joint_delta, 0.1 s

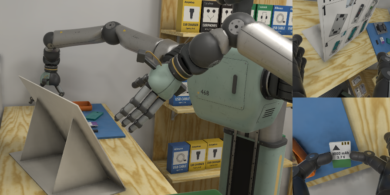R joints -26 109 -11 46 -67 36 99, 311 -842 48, 4 -6 -100, 76 -65 7, 27, tips 0 -24 129, 23 79 144, 0 21 131, -23 80 144. L joints 91 49 -60 117 -64 13 -139, 523 28 269, 26 -74 -63, -67 -60 43, 126, tips 0 76 145, 23 -74 147, 0 -74 147, -23 -74 147. Torso joints 675. Base. Camera 1087 706 493, -65 -72 -23, -75 66 5

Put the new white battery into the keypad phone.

R647477467563453389424485t500507497i500499500m500489496r500498501 L499500499500500499499500 B500500500
